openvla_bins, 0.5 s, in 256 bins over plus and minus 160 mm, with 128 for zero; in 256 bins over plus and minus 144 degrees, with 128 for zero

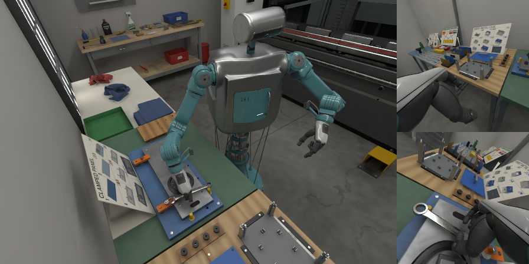R -43 275 895, 14 66 74, 30 68 -66, 13, tips 17 27 106, 17 67 108, 7 43 74. L 459 76 876, -44 68 58, -1 -65 76, 37, tips 15 -11 124, 15 -82 126, 6 -44 74. Base. Camera 828, -7 -76 -65

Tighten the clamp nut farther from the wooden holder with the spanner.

136 124 133 119 124 127 35 128 128 128 128 128 128 128 128 128 128 128 128 128 128 128 99 128 128 128 128 128 128 128 128 128 128 128 128
